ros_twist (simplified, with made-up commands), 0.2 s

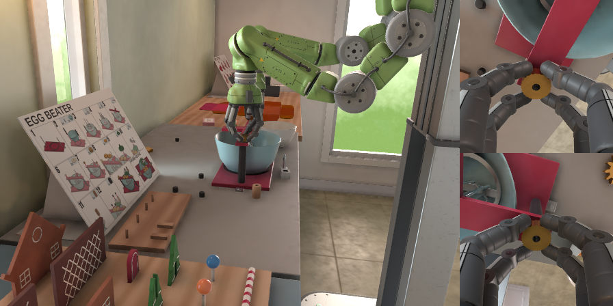R 437 -162 976, 0 -1 -100, 27 -96 1, 9, tips 19 -13 146, 18 12 146, -18 13 146, -18 -12 146. L 438 107 974, 0 0 -100, -92 -40 0, 7, tips 19 11 146, 18 -12 146, -18 -12 146, -18 12 146. Base. Camera 320 1184 1269, 14 -94 -31, -99 -15 3

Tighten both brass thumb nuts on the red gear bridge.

right_twist: {linear: {x: -0.001, y: -0.004, z: -0.001}, angular: {x: 0.00, y: 0.00, z: -1.90}}
right_gripper: {position: 0.000}
right_thumb: {thumb_x: 0.000, thumb_y: 0.026, thumb_z: -0.015}
right_index: {index_x: 0.000, index_y: -0.040, index_z: -0.022}
right_middle: {middle_x: 0.000, middle_y: -0.040, middle_z: -0.022}
right_ring: {ring_x: 0.000, ring_y: 0.036, ring_z: -0.018}
left_twist: {linear: {x: -0.001, y: 0.002, z: 0.000}, angular: {x: 0.00, y: 0.01, z: -1.93}}
left_gripper: {position: 0.000}
left_thumb: {thumb_x: -0.002, thumb_y: -0.014, thumb_z: -0.006}
left_index: {index_x: 0.000, index_y: 0.024, index_z: -0.011}
left_middle: {middle_x: 0.000, middle_y: 0.025, middle_z: -0.012}
left_ring: {ring_x: 0.000, ring_y: -0.023, ring_z: -0.014}
cmd_vel: {linear: {x: 0.000, y: 0.000}, angular: {z: 0.00}}
